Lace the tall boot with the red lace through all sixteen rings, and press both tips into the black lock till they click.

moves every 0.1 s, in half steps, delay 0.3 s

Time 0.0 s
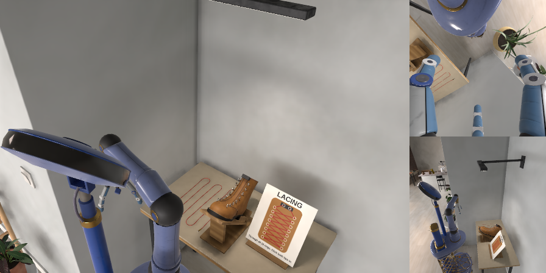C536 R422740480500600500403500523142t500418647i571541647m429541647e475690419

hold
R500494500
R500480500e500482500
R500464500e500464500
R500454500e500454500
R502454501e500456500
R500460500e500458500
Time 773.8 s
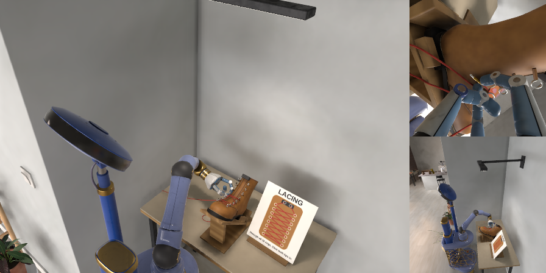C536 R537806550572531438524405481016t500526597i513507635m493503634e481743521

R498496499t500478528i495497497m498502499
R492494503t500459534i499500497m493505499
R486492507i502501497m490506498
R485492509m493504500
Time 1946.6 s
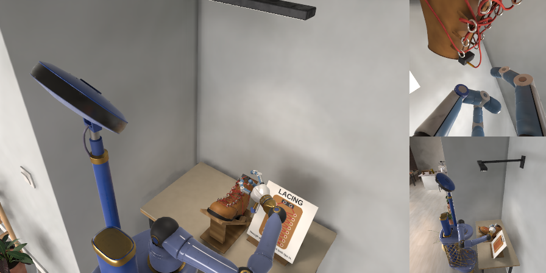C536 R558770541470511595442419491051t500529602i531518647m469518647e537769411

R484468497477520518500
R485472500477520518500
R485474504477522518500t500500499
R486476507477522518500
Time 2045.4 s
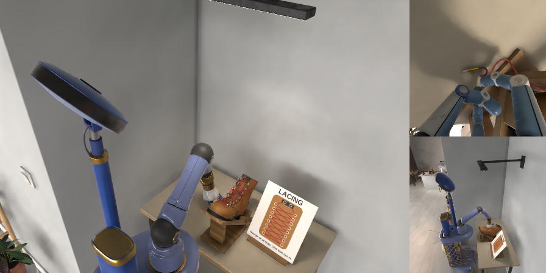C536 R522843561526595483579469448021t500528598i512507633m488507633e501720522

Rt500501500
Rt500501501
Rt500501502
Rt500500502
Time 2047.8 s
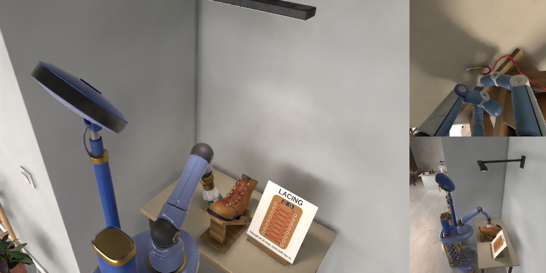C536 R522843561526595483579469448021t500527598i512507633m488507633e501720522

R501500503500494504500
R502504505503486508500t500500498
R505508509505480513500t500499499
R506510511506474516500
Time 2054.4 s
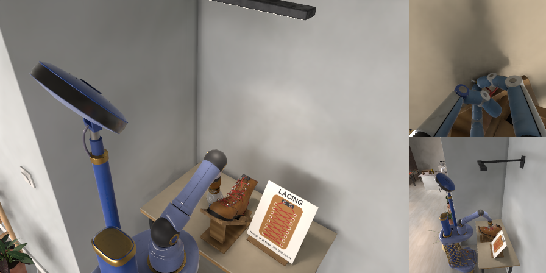C536 R522848564510600498596490473013t500527597i508503633m492503633e514723515

R481498522504528506500
R481498522504528506500
R482500520504526506500
R483500519504524506500
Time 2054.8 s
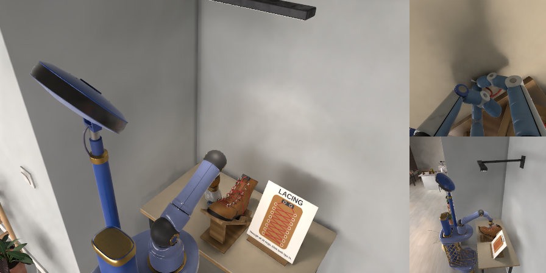C536 R518848569504600498588496452013t500527597i508503633m492503633e514725516

R487500514503518503500
R494500508501512503500
R498500504
hold
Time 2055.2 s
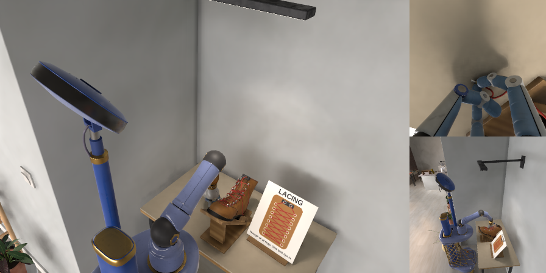C536 R515848573500600500579500439013t500527597i508503633m492503633e514726518

hold
R494498499500504500500
R487498499500512500500
R481500498501518498500e494498504
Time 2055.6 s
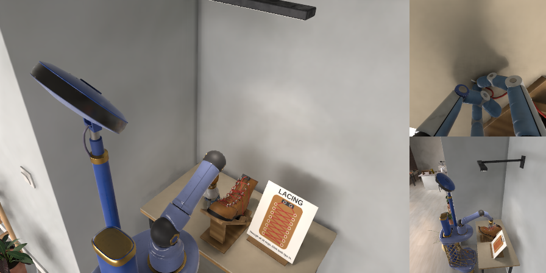C536 R514848573500600500578500437013t500527597i508503633m492503633e514726518

R477500498501522498500
R474500499500524500500
R472500498500526500500
R475500497500524500500
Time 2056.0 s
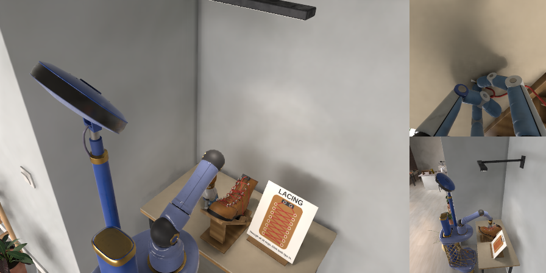C536 R511848573500600500570500429013t500527597i508503633m492503633e512725518

R477500498500522500500e494500504
R483500499498516499500e500502500
R489500500498510499500
R496500500500504500500
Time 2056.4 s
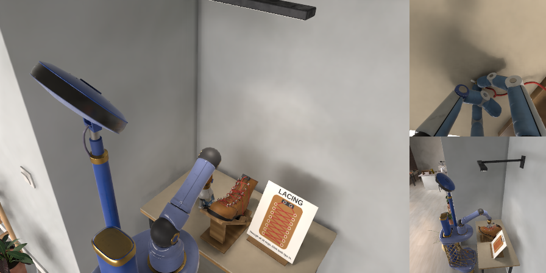C536 R505848573500600500556500417013t500527597i508503633m492503633e509724520

hold
R500498500
hold
hold
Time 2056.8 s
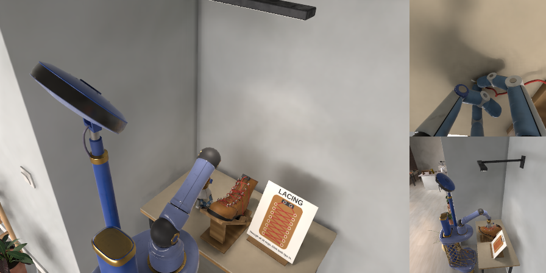C536 R504848573500600500553500415013t500527597i508503633m492503633e509724520

hold
hold
R500502500
hold
R500502500
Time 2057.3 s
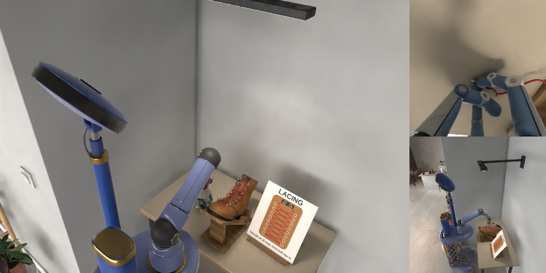C536 R504848573500600500553500415013t500527597i508503633m492503633e509724520

R500504500
hold
R500502500
R500500500
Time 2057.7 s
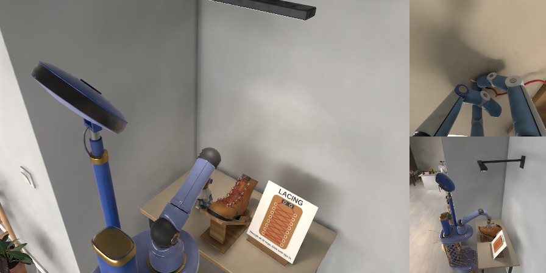C536 R504848573500600500553500415013t500527597i508503633m492503633e509725520

hold
hold
hold
hold
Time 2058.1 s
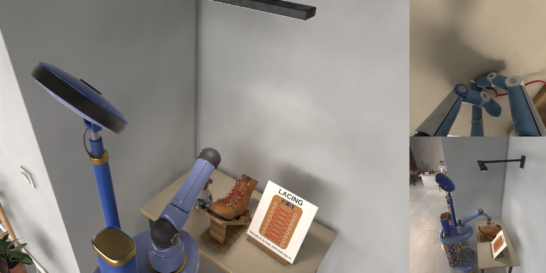C536 R504849573500600500553500415013t500527597i508503633m492503633e509725520

hold
R500498500500502500500i497500499m503500499
Ri499500500m501500500
Rt500499501i501500500m499500500
R501500498t500498501i502501500m498501500
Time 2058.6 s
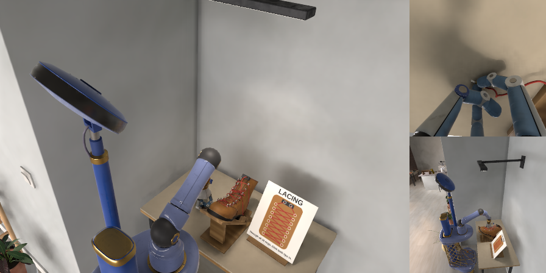C536 R504849573500600500552500415013t500527597i508503633m492503633e509725520

R502500496t500497501
R503498493t500497501i503502500m497502500
R506498492t500482518i506505500m494505500
R506500492t500473525
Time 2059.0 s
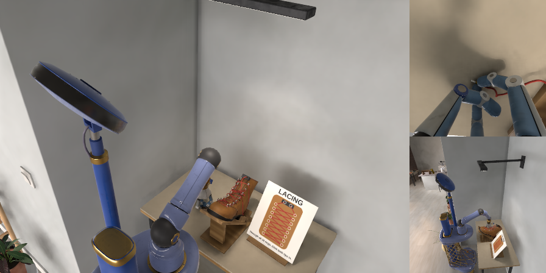C536 R504849573500600500552500415014t500526598i509503633m491503633e509724520

R502500495t500475524i503503499m497503499
Rt500479517i499500500m501500500
Rt500485511
hold
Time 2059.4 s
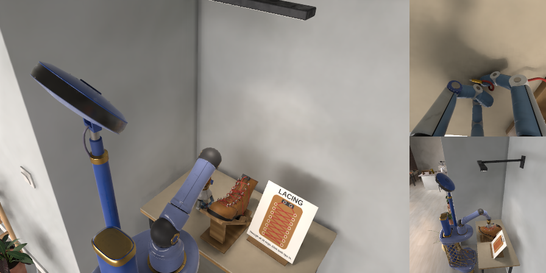C536 R505849571500600500552500415009t500506618i514507633m486507633e509724519

Rt500494504
Rt500504504
Rt500504504
Rt500509497
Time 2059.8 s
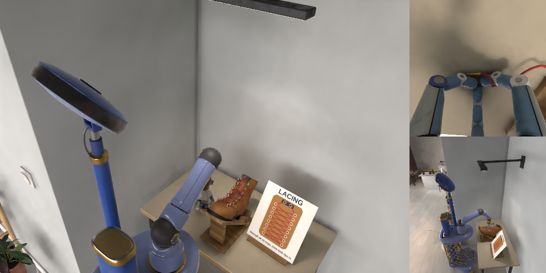C536 R505848571500600500552500415012t500488631i513507633m487507633e509724519

Rt500510495
Rt500510494
Rt500510494
Rt500509494
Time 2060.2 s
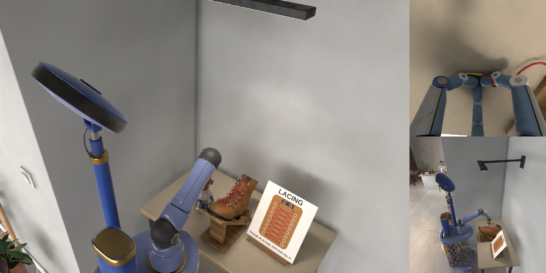C536 R505848571500600500552500415007t500494633i512507633m487507633e509724519

Rt500509493
Rt500509493i500500499
Rt500508492m500500499
Rt500508492
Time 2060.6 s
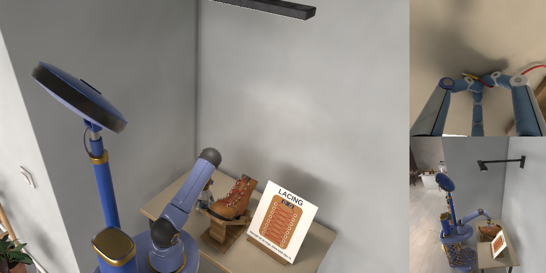C536 R505848571500600500552500415007t500505626i513507633m487507633e509724519

Rt500508492
Rt500507491
Rt500507491
Rt500506491
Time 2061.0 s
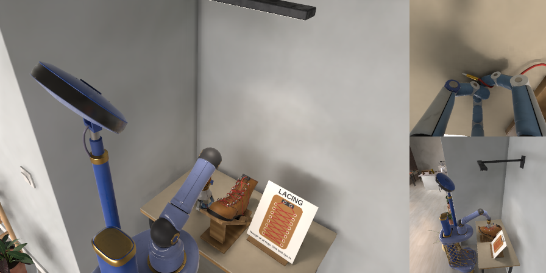C536 R505848571500600500552500415014t500515617i513507632m487507632e509724519

Rt500506491
Rt500504492
hold
Rt500501498
